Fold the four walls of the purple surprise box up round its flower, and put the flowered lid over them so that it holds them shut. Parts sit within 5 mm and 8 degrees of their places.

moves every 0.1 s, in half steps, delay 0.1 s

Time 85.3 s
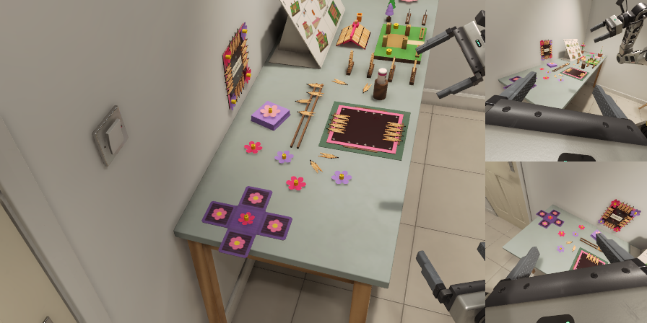C545 R590679489413550500477461589110e659709527 L577698383479507598597514520110e631743300

hold
B504500498
B516500492
B531500485
B545499479
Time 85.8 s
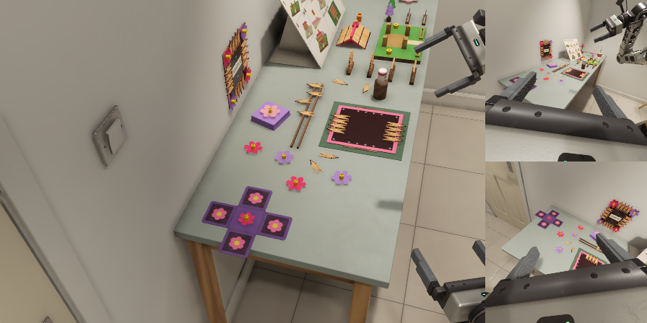C545 R586679491413549502479460590110e656709527 L570698386481507598597514517110e623743301

L496502502 B554499475
B557498473
B555498473
R501500501 B549499476
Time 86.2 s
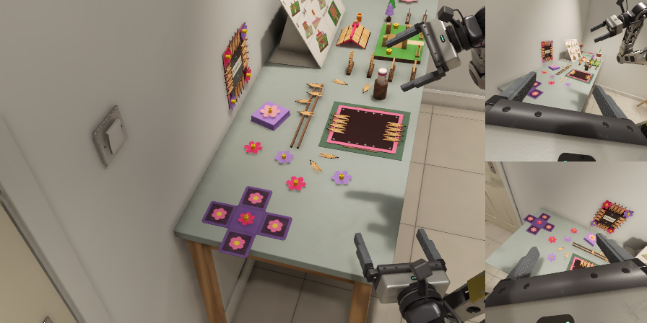C545 R569679501414550509486461591110e642709531 L545698397489507599599514510110e592743308

B537500482
B522500489
R504498498 B508500496
hold
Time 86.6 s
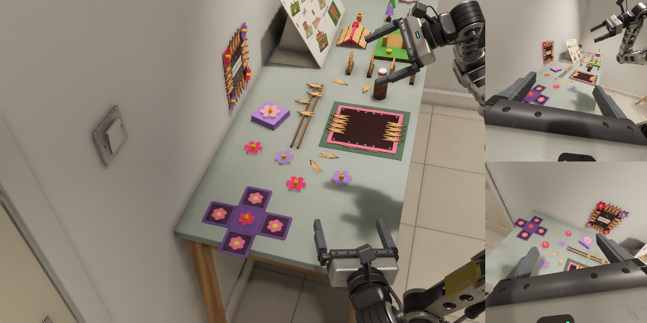C545 R562679506414550512490461591110e636709533 L534698403493507600599514506110e577743312

hold
hold
hold
R487522490501488490486 L489518520493496487486
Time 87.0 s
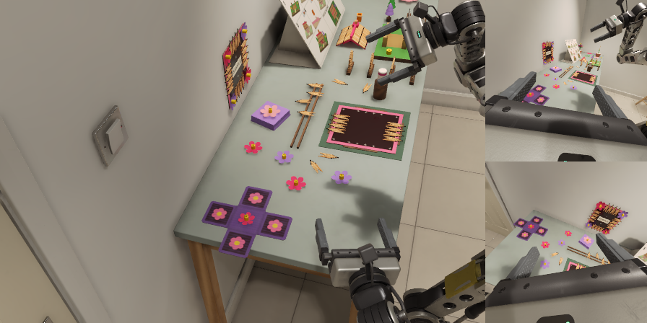C545 R563679505414550512490461591110e636709533 L535698402493507599599514506110e578743312

R471548478501474479500 L477538544485490472500
R457576467501462467500 L468560569475484457500
R454592461501454462500 L464572581468480450500e434484542
R460590461501454465500 L468570577468480455500
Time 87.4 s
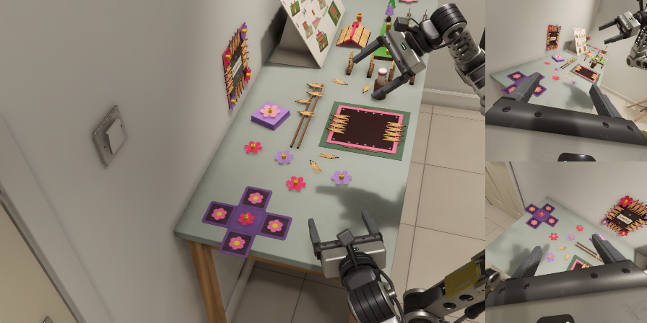C545 R555693499427567492459465584096e638706534 L528709415488526596598488516096e567740316

R468580464501458467500 L476562568469480462500
R477572467501462470500 L482558560470480468500
R482566475499468475500e523344500 L486550550470480474500
R485560481500474480500e501340484 L487544543473480479500
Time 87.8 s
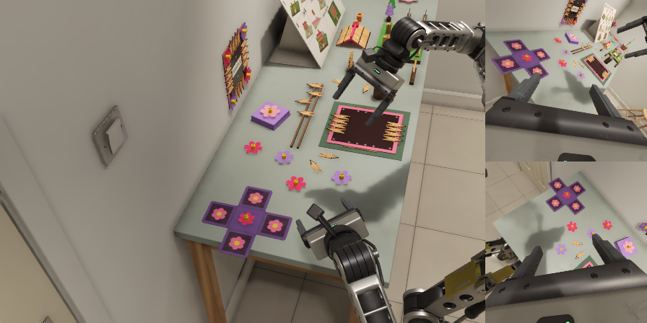C545 R549710492448582474431478568096e641682535 L524722429484550585589470535096e556738329

R484558479500474480500e466366478 L488542538474480481500
R483566478500470477500e433392475 L485548541471478481500
R480588472501466473500e396406467 L480558550461468480500
R478600468501466473500e373436465 L473564552454456481500
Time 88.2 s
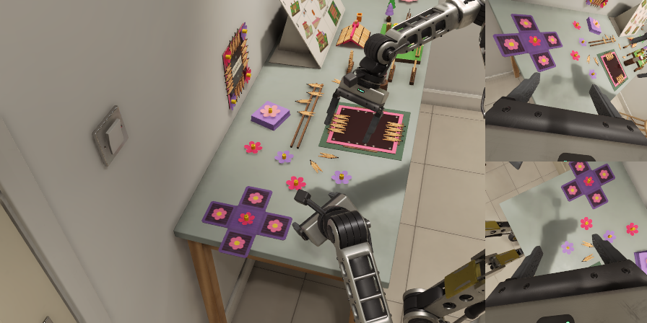C545 R546725487470589466415491552096e628657529 L521733438478571567576469557096e549735344

R477596469500474480500e386478474 L464560543455450490500
R478580476498486490500 L460554536457448495500e478460595
R481558482 L457548531462450502500e475442581
R487538488500498500500 L455548526469456506500e475434564
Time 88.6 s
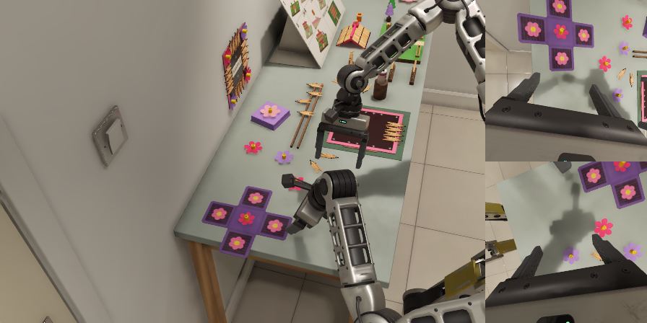C545 R541743482484591463409500541096e608656525 L512745447464588530547489588096e543725365

R490520493 L461552523479468508500e486450550
R496508496 L474554525490482504500e499478538
L485548522496494502500
R500500500 L492538517
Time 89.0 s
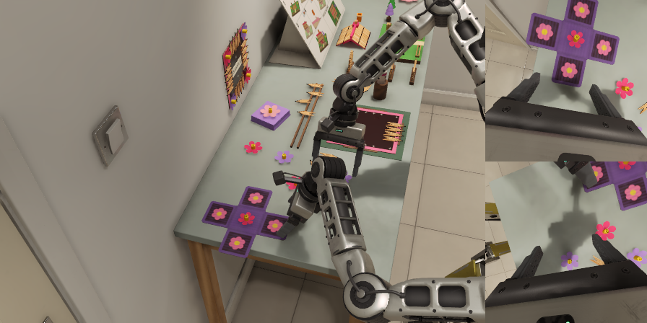C545 R540745481484591463408500540096e605656524 L506756452457589514532501595096e542719374

L496522510
L499510504
hold
hold
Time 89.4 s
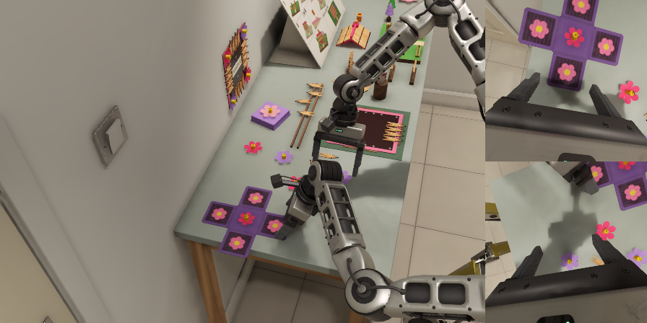C545 R540745481484591463408500540096e605656524 L505759453457589514532501595096e543720375

hold
L496518502501500499497
L492534503501500499495
L493536502
L497528503e501502499
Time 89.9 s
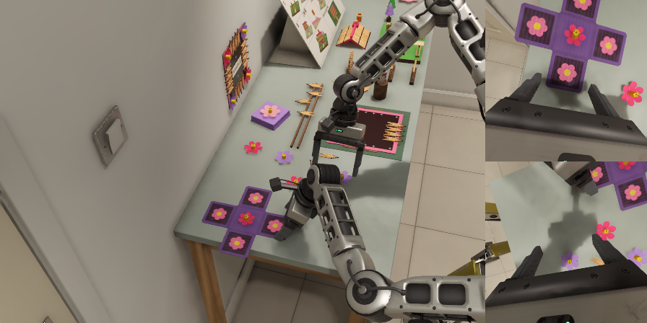C545 R540745481484591463408500540096e605656524 L504764453457589515532500595091e544722375

L500518500e496494499
L500514500500500500482e494494497
hold
L501512499
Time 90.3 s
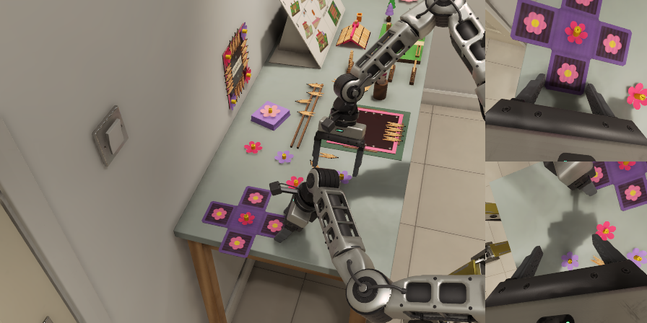C545 R540745481483591463408500540096e605657524 L504765454456589515532500595076e543720375

L514510494
L531506488
L553504479
R499502499 L570502473500500497500
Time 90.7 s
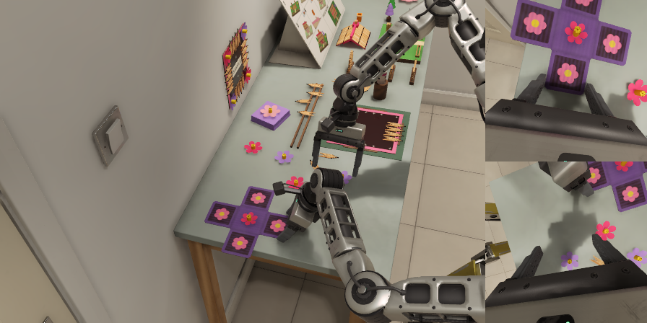C545 R540745481484591463408500540096e606657524 L508765452456589515532500595076e543722372

R497510494 L580502471
R493522490 L583500471500500497500e499510475
R491536486 L583502471498500496500e494498478
R487544482 L580502471498502496500e491490483
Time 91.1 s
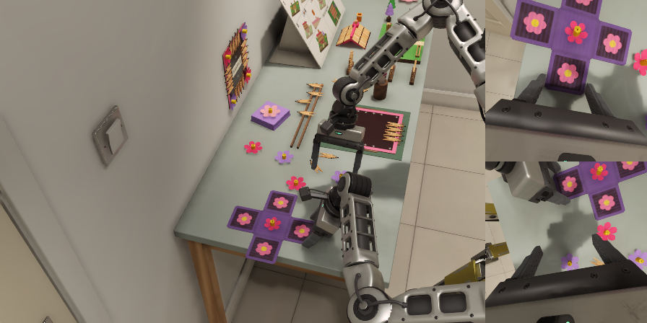C545 R539749480484591463408500540096e601658523 L525765446457589515533500594076e543724366

R487542482 L582502478498510496500e491486489
R490536485 L579502487497516494500e497492497
R493528487500502500500 L568504499497512494500e497490511
R494520492 L553506509498504496500e498488523
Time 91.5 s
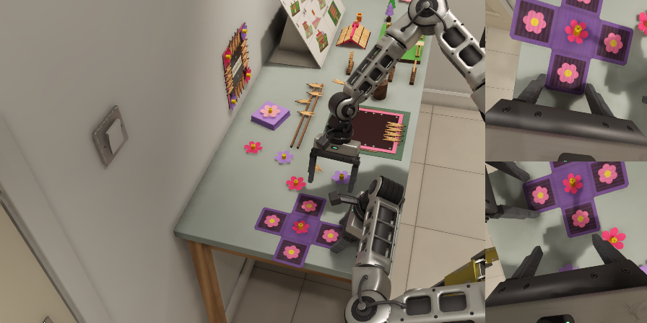C545 R536757476484591463408500540096e594661521 L542765443461591517540500592076e541722366

R496510496 L531508508e500494517
R499504499 L516510504e503502508
L507512501500500497500
hold
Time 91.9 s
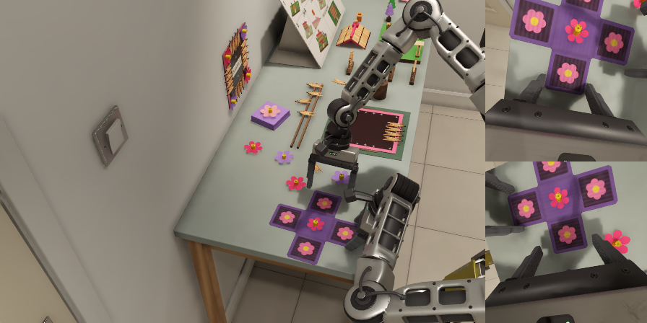C545 R536759475483591463409500541096e593661521 L548765444462591517540500592076e541721368

hold
hold
R497516500499498499497
R492530500499498499495
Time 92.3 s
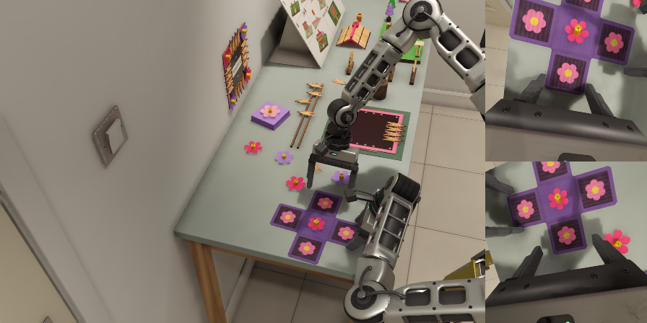C545 R536760475484591463409500540093e592662521 L548765444462591517540500591076e541721368

R493534502500498500500
R497528500
R500516500
R500510500500500500483
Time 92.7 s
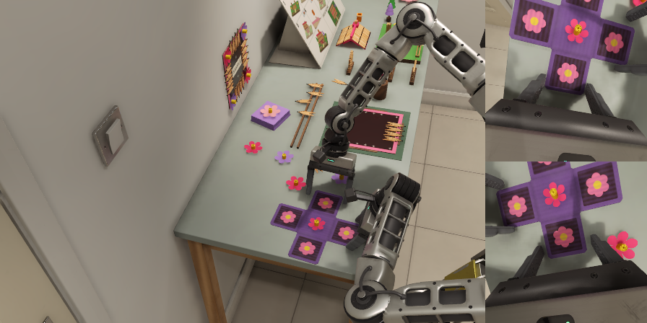C545 R535765475484591463408500540091e590666520 L548765444462591517540500591076e541721368

hold
hold
hold
R501492499
R500474497497500500500
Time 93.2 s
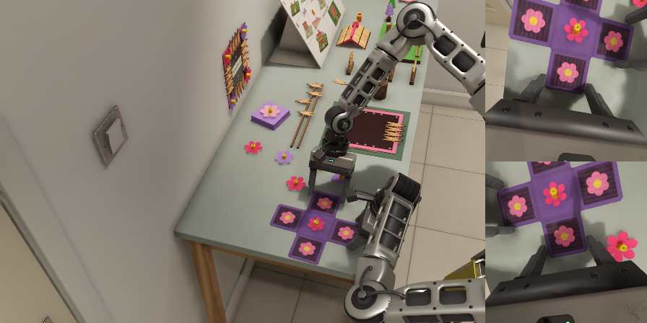C545 R535765475484591463408500540076e590665520 L548765444462591517540500591076e541721368

R495452487496500502500
R491440478496500502500
R484444462494500503500
R478454451494500503500
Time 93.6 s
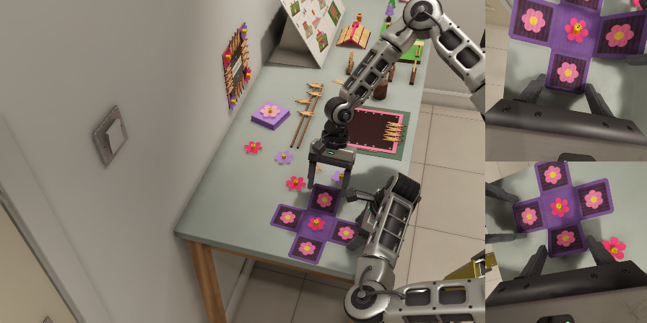C545 R533753471483590460408500540076e593660520 L548765444462591517540500591076e541721369

R473468441493500502500
R470482436493500502500
R470502433493500502500
R470520436493500504500
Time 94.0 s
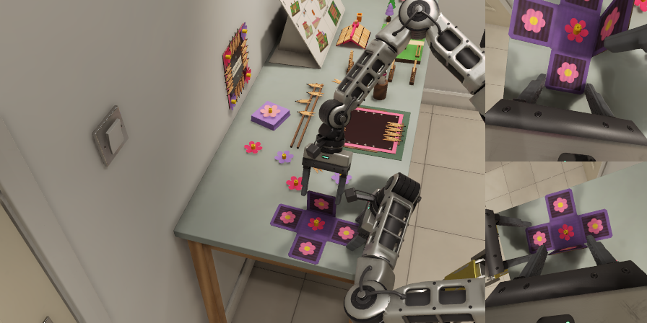C545 R527749457481588456408500540076e586658514 L548765444462591517540500592076e541721369

R475538445494500503500e459538483
R484544462494500503500e470554499
R491532483496500502500
hold
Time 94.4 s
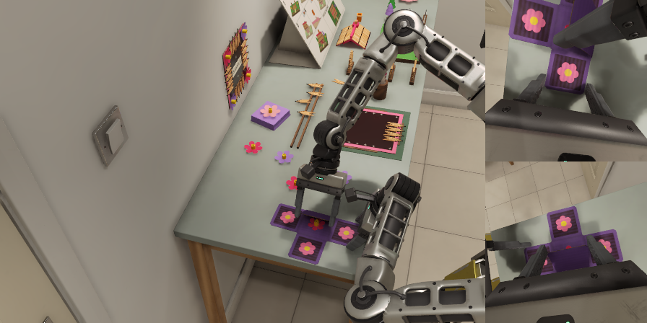C545 R523756448479585452408500540076e579666511 L548765444462591517541500591076e541721369

hold
hold
R499500501500500500500 L499500501500500500500
hold
hold
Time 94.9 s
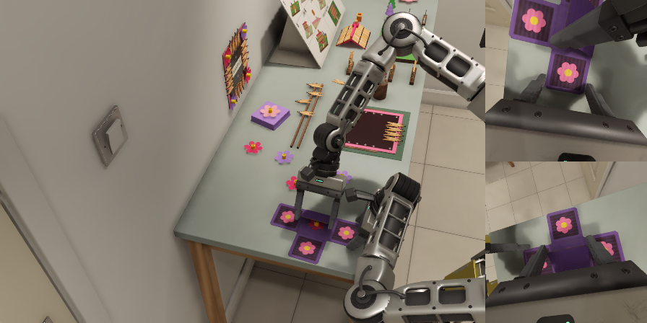C545 R523756448479585452408500540076e579666511 L548765444462591517541500591076e541720369

hold
R500500500500500500517 L500500500500500500517
hold
hold
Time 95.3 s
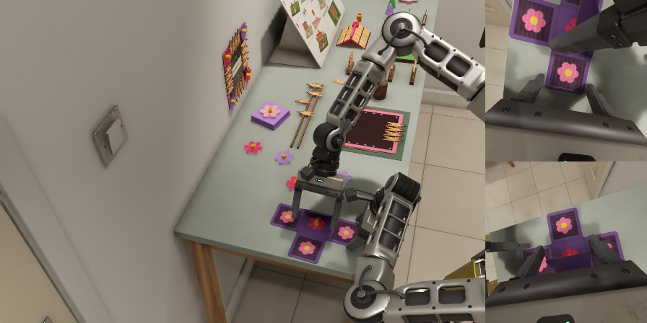C545 R523756448479585452408500540093e579666511 L548765444462591517541500591093e541721369

hold
L500500500500500500503
R507486513501500499500 L493490499500508497500
R515464528503502497500 L483474495500518497500
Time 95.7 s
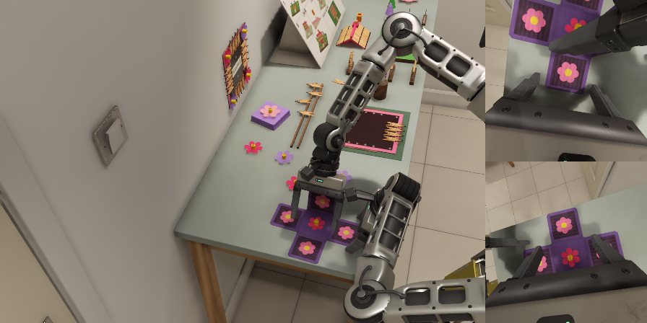C545 R524755449479585452408500540093e580665512 L548764444463591517543500590096e541720368

R525444540504506498500 L471464489500536500500
R536434549504508498500 L462464488500554500500
R548436557506512497500 L454472487500564500500
R558448561504516496500 L452482484500568500500
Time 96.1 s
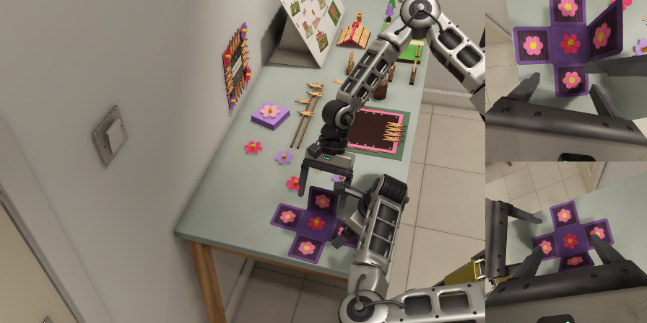C545 R531742459477587457411500546093e594656518 L540757442472591529572500570096e536713356

R568462562504518496500 L452492484500568500500
R576476562507520496500 L452498484500570500500
R570488554506520497500 L453500483500570500500
R558494544503516497500 L453500480501570501500
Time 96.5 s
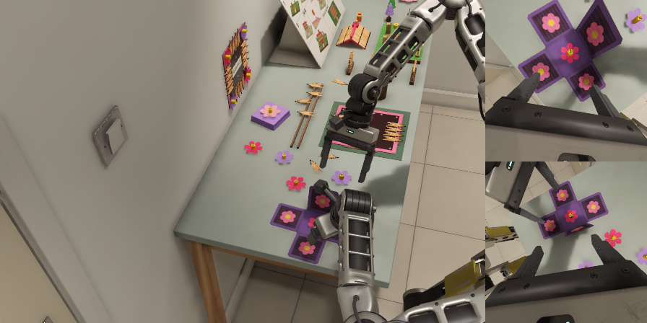C545 R546735472473589463419500558093e614651524 L530756438490592539597499526096e535708344

R539496529503510497500 L453504480501570501500
R520498517 L453506480500570500500
R507500507501502499500 L457508481500562500500
L467510485499550501500
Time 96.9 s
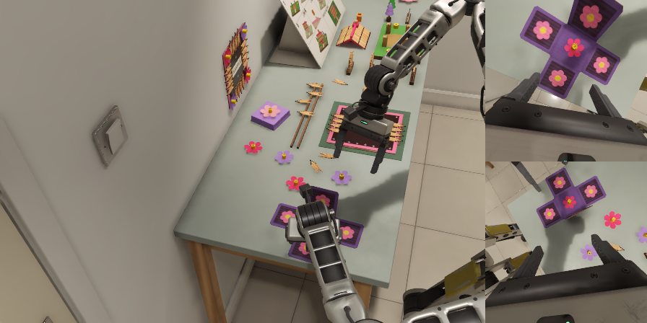C545 R551735476472590465421500562093e622651526 L520757434510591540597499477096e535707343

L480510489499534501500
R500502500 L489508495501518501500
L497504497501508501500
L500502500
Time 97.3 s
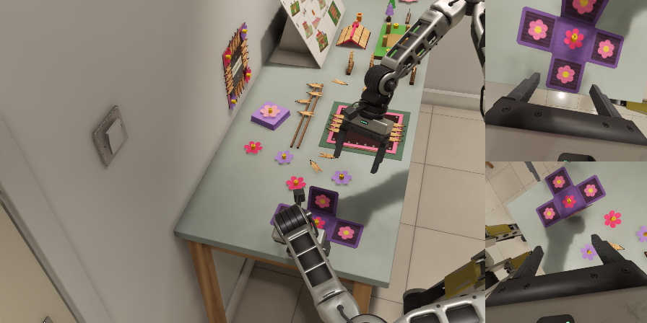C545 R551735476473590465422500562093e622651526 L517759432516591538592500461096e535707344

hold
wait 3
R502500504500502500500
R503498508499506499500
R505498513499510499500e516510507
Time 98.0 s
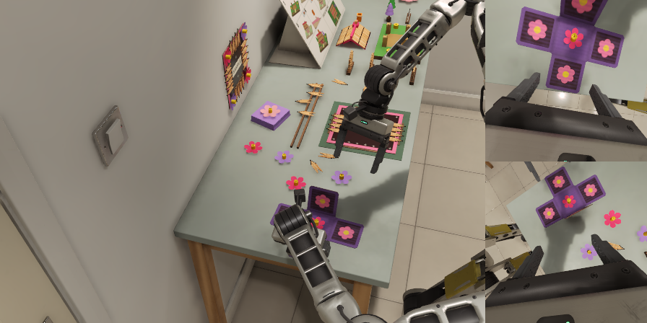C545 R551735476472590466422500563093e623651526 L517759432516591538592500461096e535707345

R505498518497514497500e521512509
R508498524497518497500e527512509
R510498527496520496500e530516509
R512500525494524494500e534520511
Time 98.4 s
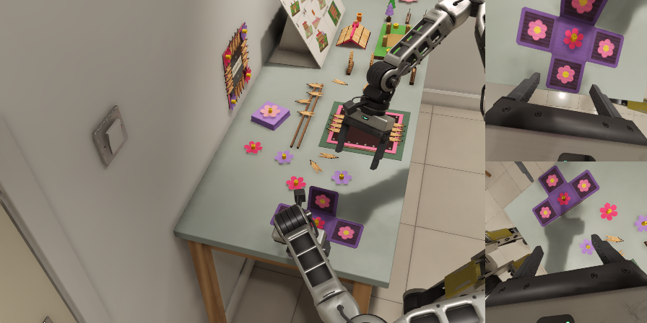C545 R553734481470590467430503571093e628654528 L517759432516591538592500461096e535707345

R510502527493526496500e537524511
R515504525491528495500e538530512
R516506521489528495500e538536512
R516508515487530493500e536542512
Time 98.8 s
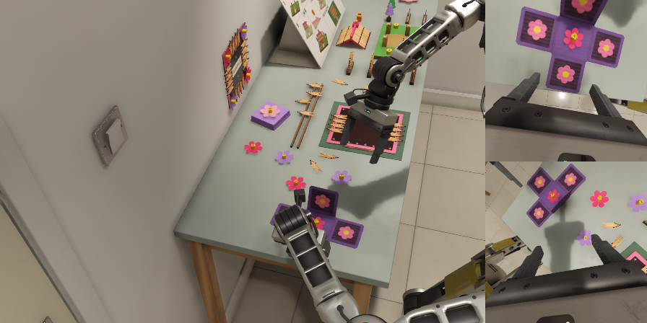C545 R556735486467589467446511583093e637661531 L517758432516591538592500461096e535707345

R513512510486530492500e531548513
R511514503484530490500e529554514
R510516493481528491500e520560511
R508518483481526491500e513564510
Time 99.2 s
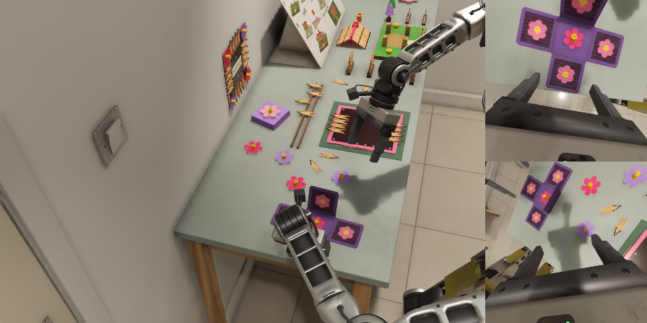C545 R558737488465587465466524591093e643672533 L517759432516591538592500461096e535707345

R505518474481524488500e506568511
R501518465481520488500e493568510
R495516456481518488500e482566507
R493514449483516486500e472566506
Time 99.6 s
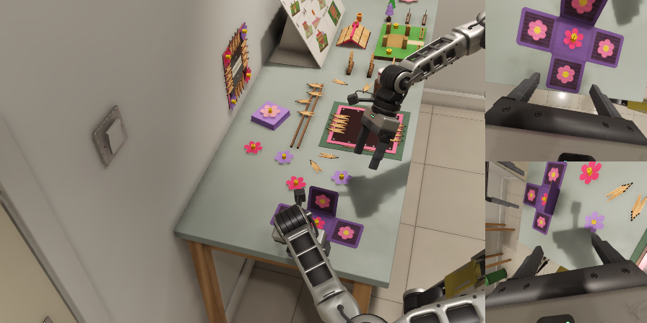C545 R559741481466584458484539591093e641687535 L517759432516591538592500461096e535707345

R493512444486512486500e460560504
R493510438490508487500e448550500
R490506435494506486500e439546500
R492504437498506487500e432536496
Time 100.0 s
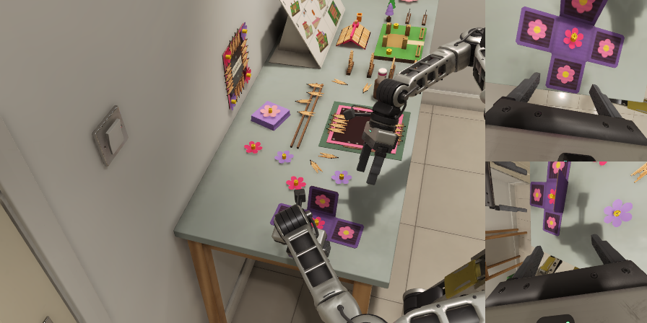C545 R557744469471583453496548588093e631699535 L517759432516591538592500461096e535707345

R492502439501504490500e429524493
R493500444505502491500e428514492
R495500448508502491500e422502486
R496500455513502493500e423492485
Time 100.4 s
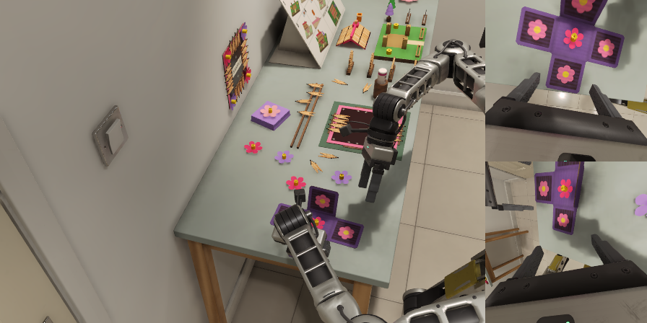C545 R556744456476586456502546589093e615702533 L517759432516591538592500461096e535707345

R496500463517504497500e426480485
R495500470520504500500e427474480
R494498478521504501500e433468480
R494498486521506504500e440464476
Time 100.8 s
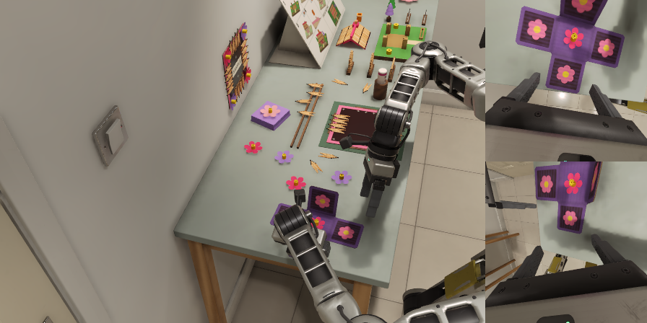C545 R555744448477592468506534594093e599697529 L517759432516591538592500461096e535707345

R493498493523506505500e447458480
R490496499521506507500e453452477
R490496504521508509500e460456475
R490494507520508511500e466458475
